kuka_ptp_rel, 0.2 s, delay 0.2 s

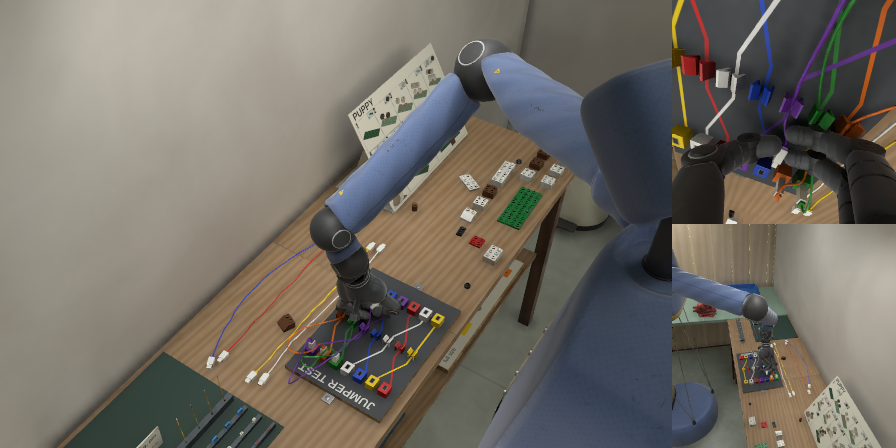R joints 85 28 -126 100 -71 -18 139, 666 -260 23, 2 -33 -94, 90 42 -13, 3, tips 0 -14 159, 15 11 158, -15 11 161. Torso joints 843. Base. Camera -81 654 1445, 49 -52 -69, -73 -68 -1

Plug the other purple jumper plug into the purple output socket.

PTP_REL {A1 0.17, A2 0.32, A3 -0.24, A4 0.51, A5 0.03, A6 1.10, A7 3.22}
GRIP(0.8)
